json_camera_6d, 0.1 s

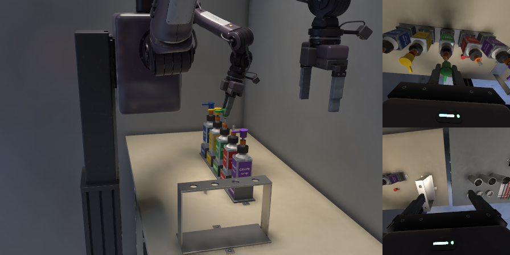R 280 -61 832, -1 96 30, 23 29 -93, 110. L 132 -64 1459, -26 94 23, 23 29 -93, 27. Base. Camera 634, 1 -96 -29
{"right": {"position": [0.280, -0.061, 0.832], "rotation": [0.974, -0.060, 0.219, 0.227, 0.290, -0.930], "gripper": 0.110}, "left": {"position": [0.132, -0.064, 1.459], "rotation": [0.938, 0.192, 0.289, 0.227, 0.289, -0.930], "gripper": 0.027}, "base": [0.000, 0.000, 0.000]}

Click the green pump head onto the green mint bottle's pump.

{"right": {"position": [0.280, -0.061, 0.832], "rotation": [0.974, -0.060, 0.219, 0.227, 0.289, -0.930], "gripper": 0.110}, "left": {"position": [0.132, -0.064, 1.461], "rotation": [0.938, 0.192, 0.289, 0.227, 0.289, -0.930], "gripper": 0.000}, "base": [0.000, 0.000, 0.000]}
